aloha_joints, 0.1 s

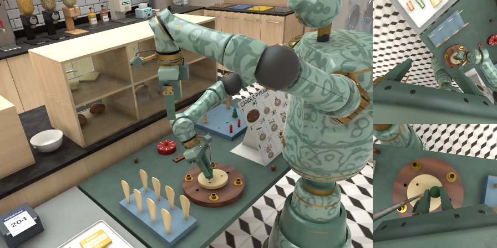R joints 74 -6 -90 47 -113 103 35, 438 61 98, -43 17 -89, 30 95 3, 24. L joints 135 38 -113 78 162 -123 79, 508 266 479, 0 0 -100, 0 -100 0, 110. Torso joints 369. Base. Camera 374 1056 853, 12 -87 -48, -99 -9 -7
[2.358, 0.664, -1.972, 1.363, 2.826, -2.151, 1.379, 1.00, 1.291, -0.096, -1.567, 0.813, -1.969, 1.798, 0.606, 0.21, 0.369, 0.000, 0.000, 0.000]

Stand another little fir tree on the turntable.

[2.358, 0.663, -1.972, 1.362, 2.826, -2.151, 1.379, 1.00, 1.292, -0.100, -1.569, 0.805, -1.968, 1.799, 0.598, 0.13, 0.369, 0.000, 0.000, 0.000]
